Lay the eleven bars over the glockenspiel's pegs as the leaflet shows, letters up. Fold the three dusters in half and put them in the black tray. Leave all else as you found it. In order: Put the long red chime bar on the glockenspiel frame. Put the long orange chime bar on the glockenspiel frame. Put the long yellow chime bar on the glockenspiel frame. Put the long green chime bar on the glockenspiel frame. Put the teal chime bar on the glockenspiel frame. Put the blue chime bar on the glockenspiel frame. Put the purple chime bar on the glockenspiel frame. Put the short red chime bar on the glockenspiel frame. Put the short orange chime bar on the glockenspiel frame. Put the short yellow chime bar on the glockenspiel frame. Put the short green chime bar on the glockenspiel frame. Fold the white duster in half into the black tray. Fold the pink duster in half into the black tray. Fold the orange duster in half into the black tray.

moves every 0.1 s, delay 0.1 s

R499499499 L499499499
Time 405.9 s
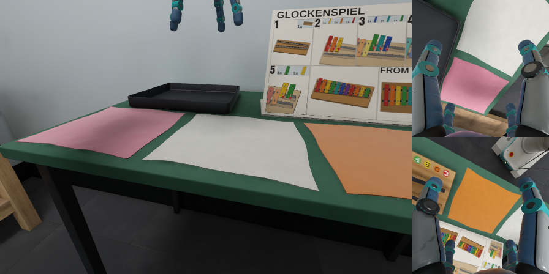C525 R586477285500600500417500556126t500427623i572500623m500572623r428500623e612436218 L497486348500600500583500445126t500573623i573500623m500427623r427500623e427444331 E534525

E490497
E464490
R500498499 L500498499 E432480
E404472
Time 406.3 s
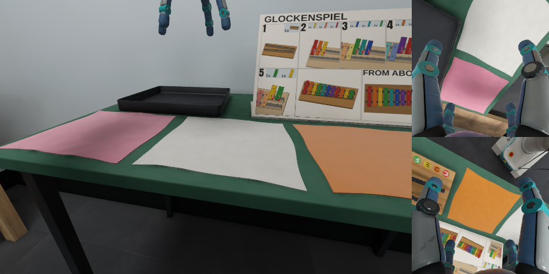C523 R578478295500600500411500545126t500427623i572500623m500572623r428500623e612437232 L482487347500600500590500455126t500573623i573500623m500427623r427500623e415445322 E527523

E394468
E404472
E433480
hold
